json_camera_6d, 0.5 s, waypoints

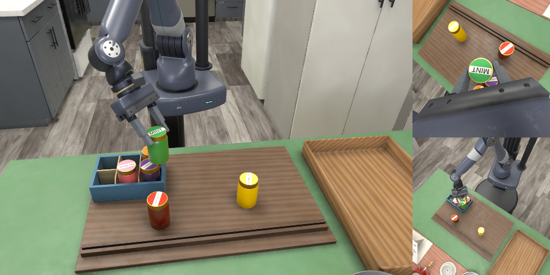R -126 -7 784, 49 84 24, -52 50 -69, 53. Base. Camera 662, 0 -81 -58
{"arm": {"position": [-0.126, -0.007, 0.784], "rotation": [0.700, -0.213, -0.682, -0.523, 0.497, -0.692], "gripper": 0.053}, "base": [0.000, 0.000, 0.000]}

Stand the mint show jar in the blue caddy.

{"arm": {"position": [-0.282, 0.004, 0.787], "rotation": [0.634, -0.159, -0.757, -0.636, 0.451, -0.627], "gripper": 0.044}, "base": [0.000, 0.000, 0.000]}
